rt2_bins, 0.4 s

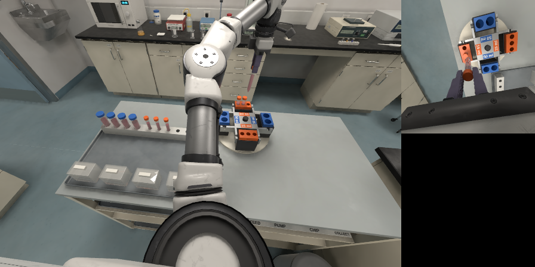R 876 -147 299, 0 0 -100, -100 -4 0, 20. Base. Head 6 50. Camera 247 8 609, 64 7 -77, 11 -99 0

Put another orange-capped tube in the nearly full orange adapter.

0 136 113 90 128 129 129 254 128 128 128 128 128
